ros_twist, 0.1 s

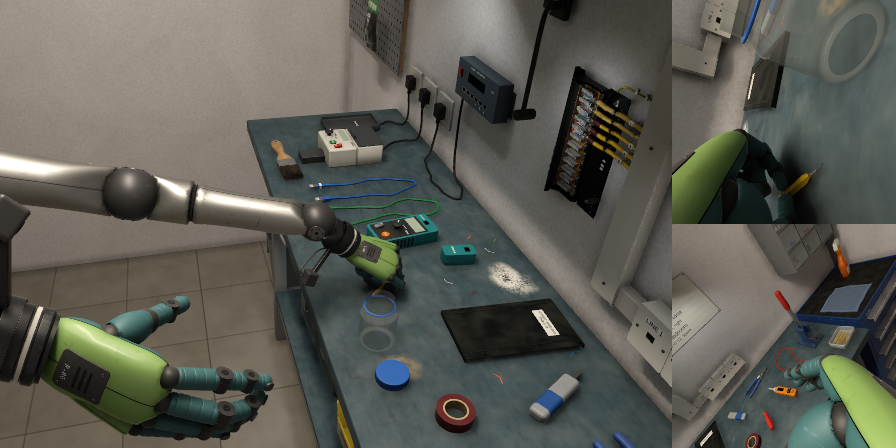R 525 -249 393, 70 59 -40, 57 -80 -17, 96, tips 15 -12 123, 21 106 124, 4 106 125, -13 107 122, -28 104 102. L 837 274 2, 34 37 -86, -81 58 -8, 0, tips 18 -35 106, 19 -53 108, 6 -44 72, -10 -40 64, -21 -39 57. Camera 554 -650 784, 16 82 -55, 99 -17 3

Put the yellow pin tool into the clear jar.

right_twist: {linear: {x: 0.000, y: 0.000, z: 0.000}, angular: {x: 0.00, y: 0.00, z: 0.00}}
right_gripper: {position: 0.096}
right_thumb: {thumb_x: 0.000, thumb_y: 0.000, thumb_z: 0.000}
right_index: {index_x: 0.000, index_y: 0.000, index_z: 0.000}
right_middle: {middle_x: 0.000, middle_y: 0.000, middle_z: 0.000}
right_ring: {ring_x: 0.000, ring_y: 0.000, ring_z: 0.000}
right_little: {little_x: 0.000, little_y: 0.000, little_z: 0.000}
left_twist: {linear: {x: 0.000, y: 0.000, z: 0.000}, angular: {x: 0.00, y: 0.00, z: 0.00}}
left_gripper: {position: 0.001}
left_thumb: {thumb_x: 0.000, thumb_y: 0.000, thumb_z: 0.000}
left_index: {index_x: 0.000, index_y: 0.000, index_z: 0.000}
left_middle: {middle_x: 0.000, middle_y: -0.001, middle_z: -0.012}
left_ring: {ring_x: 0.000, ring_y: 0.000, ring_z: -0.013}
left_little: {little_x: 0.000, little_y: -0.011, little_z: -0.022}
